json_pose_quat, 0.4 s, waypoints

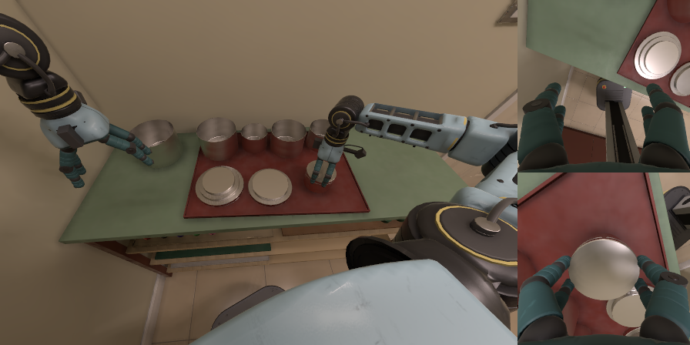R 374 -403 86, -1 0 -100, -64 77 0, 86, tips 19 -51 131, 19 51 131, -19 53 131, -19 -51 132. L 489 128 270, 0 0 -100, 0 -100 0, 112, tips 19 66 131, 19 -66 131, -19 -66 131, -19 66 131. Base. Camera 122 -36 563, 56 -28 -78, -45 -89 0
{"right": {"position": [0.374, -0.403, 0.086], "rotation": [0.003, 0.341, -0.940, -0.001], "gripper": 0.086, "thumb": [0.019, -0.051, 0.131], "index": [0.019, 0.051, 0.131], "middle": [-0.019, 0.053, 0.131], "ring": [-0.019, -0.051, 0.132]}, "left": {"position": [0.489, 0.128, 0.270], "rotation": [0.001, -1.000, 0.000, 0.001], "gripper": 0.112, "thumb": [0.019, 0.066, 0.131], "index": [0.019, -0.066, 0.131], "middle": [-0.019, -0.066, 0.131], "ring": [-0.019, 0.066, 0.131]}, "base": [0.000, 0.000, 0.000]}

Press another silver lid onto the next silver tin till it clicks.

{"right": {"position": [0.406, -0.385, 0.162], "rotation": [0.000, 0.348, -0.938, 0.001], "gripper": 0.071, "thumb": [0.018, -0.021, 0.129], "index": [0.019, 0.004, 0.124], "middle": [-0.017, 0.004, 0.125], "ring": [-0.019, -0.005, 0.125]}, "left": {"position": [0.487, 0.129, 0.270], "rotation": [0.000, -1.000, 0.000, 0.001]}}
